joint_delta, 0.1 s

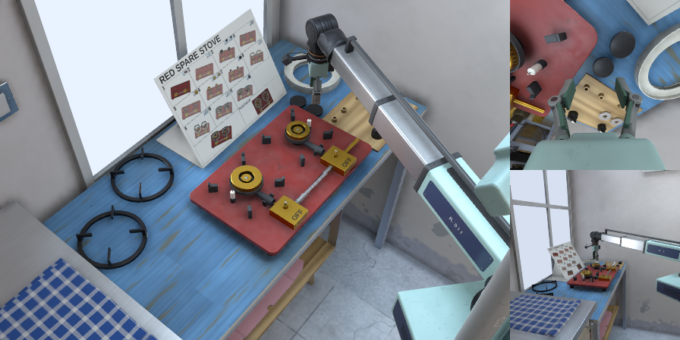R joints -18 97 189 189 0 -97 -63, 837 262 103, -1 1 -100, 99 -14 -1, 68. Torso joints 536. Base. Camera -433 630 1241, 65 -9 -75, -14 -99 0

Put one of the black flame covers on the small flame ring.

R509480505505493523510497 B500500500
